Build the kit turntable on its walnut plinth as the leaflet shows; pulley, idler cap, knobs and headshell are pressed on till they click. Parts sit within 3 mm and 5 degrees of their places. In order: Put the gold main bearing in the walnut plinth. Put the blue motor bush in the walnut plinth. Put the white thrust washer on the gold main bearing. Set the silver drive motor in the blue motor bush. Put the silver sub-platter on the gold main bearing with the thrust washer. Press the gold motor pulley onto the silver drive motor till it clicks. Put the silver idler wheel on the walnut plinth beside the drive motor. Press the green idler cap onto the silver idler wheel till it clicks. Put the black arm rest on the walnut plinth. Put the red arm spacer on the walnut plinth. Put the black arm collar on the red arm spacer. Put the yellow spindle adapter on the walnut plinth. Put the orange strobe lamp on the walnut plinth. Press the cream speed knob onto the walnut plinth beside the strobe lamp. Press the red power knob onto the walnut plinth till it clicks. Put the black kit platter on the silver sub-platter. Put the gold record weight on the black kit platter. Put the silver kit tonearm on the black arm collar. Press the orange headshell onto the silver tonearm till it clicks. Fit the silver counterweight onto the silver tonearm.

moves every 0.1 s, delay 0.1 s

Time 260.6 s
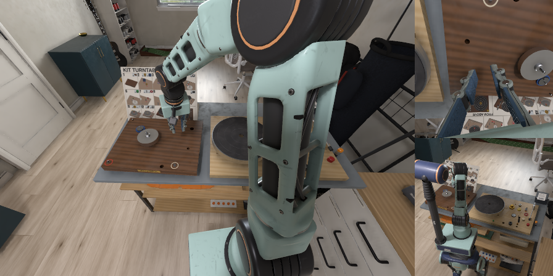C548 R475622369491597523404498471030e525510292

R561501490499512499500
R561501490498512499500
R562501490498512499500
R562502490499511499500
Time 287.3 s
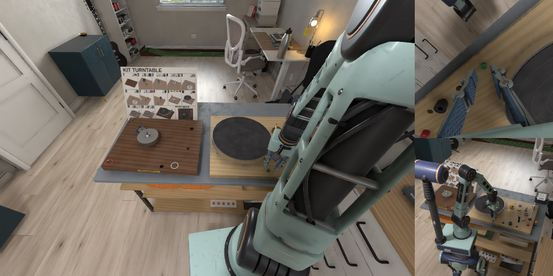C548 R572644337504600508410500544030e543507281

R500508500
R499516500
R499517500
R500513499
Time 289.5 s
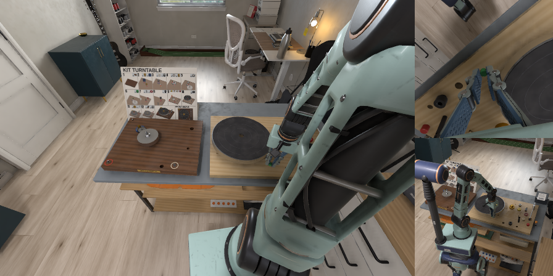C548 R567637339504600508409500541013e540505275

R450488518500490500500
R444493521500489500500
R441496522500488501500
R440497521500488501500
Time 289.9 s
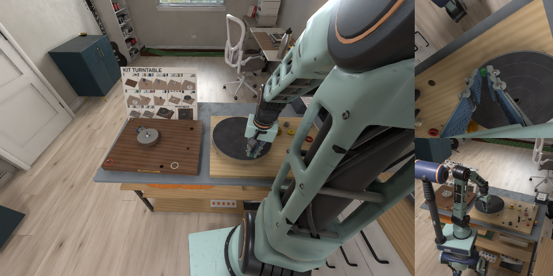C548 R547633346504600509404501528013e536505274

R440497521500488501500
R439497521500488501500
R440497521500488502500e495505522
R440497522500488502500
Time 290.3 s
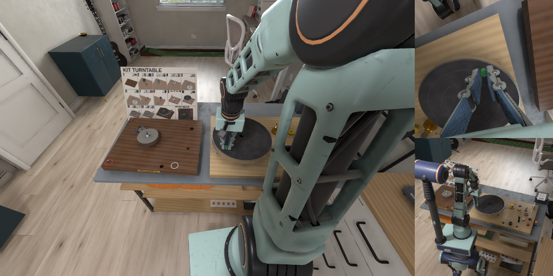C548 R520631355502600508401501510013e533506281

R440497522500488501500
R439497521501488501500
R440497521501489501500
R441497521501489501500
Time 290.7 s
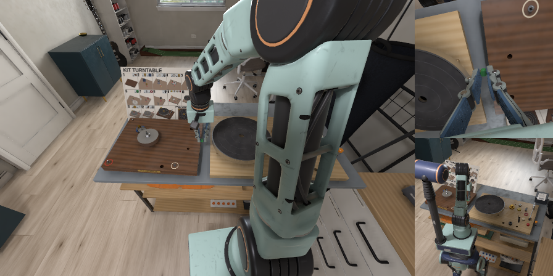C548 R494630364500600509400501493013e528510292

R440497522500488501500
R440497522500488501500
R441497521501488501500
R440497521501488501500
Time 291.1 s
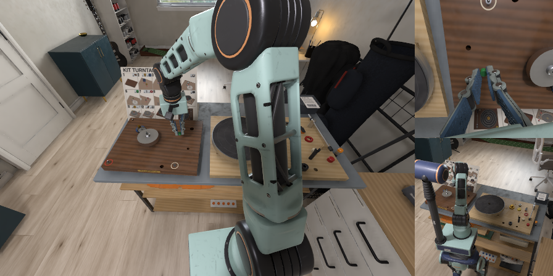C548 R468628373498600507403500475013e519518305

R440497521501489500500
R439497522501488500500
R440498521501488501500
R441499521501489501500
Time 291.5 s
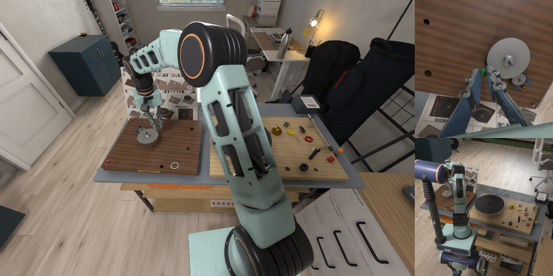C548 R442627382497600507409500458013e506530317

R448506519501490501500
R457513516501492501500
R472517511501495501500
R487517505501497501500
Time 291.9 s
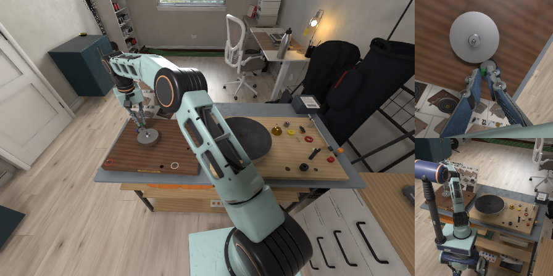C548 R421630389496600506415500447013e489550325

R496511502
hold
hold
hold
hold
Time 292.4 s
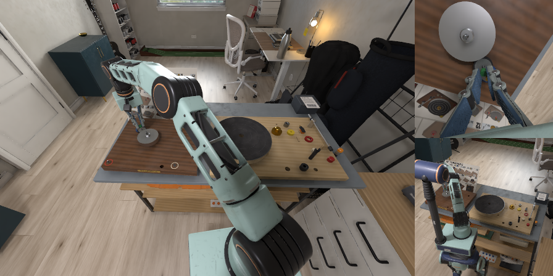C548 R419634390495600507416500445013e486555326

R500502500
R500505500
R500506500
R500506500
R500506500
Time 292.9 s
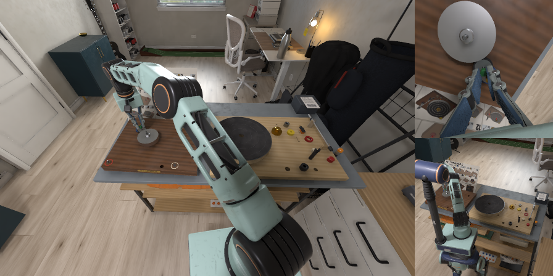C548 R419636390495600507416500445013e486556326

R500506500
R501505500
R500506500
R500508500
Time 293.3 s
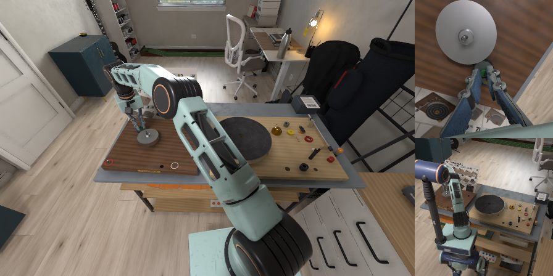C548 R419638390495600507416500445013e486556326

R500506500
R499507501
R499507501500500500500
hold
